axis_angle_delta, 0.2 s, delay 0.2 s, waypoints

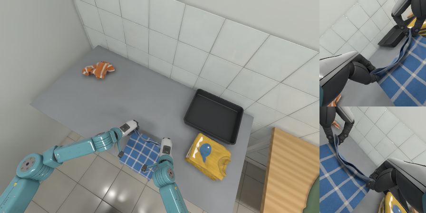R 755 -85 917, 30 7 -95, 92 23 31, 0, tips 16 37 125, 21 50 125, 4 47 125. L 755 95 917, 30 -7 -95, -92 23 -31, 0, tips 16 -37 125, 22 -53 126, 5 -50 127. Base. Camera 549 -97 1692, 45 16 -88, 45 -89 7

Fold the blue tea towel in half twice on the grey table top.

right position: 1.1 0.1 -0.9; rotation: 0.21 -0.97 0.10 0.3; gripper: 0.1; thumb: 0.2 2.0 -0.8; index: -0.2 -1.4 -0.6; middle: 0.1 -0.6 -0.3
left position: 1.1 0.0 -0.9; rotation: -0.06 -1.00 0.02 0.4; thumb: 0.0 -1.3 -0.4; index: -0.1 0.7 -0.3; middle: 0.0 0.7 -0.3
base: 0.0 0.0 0.0
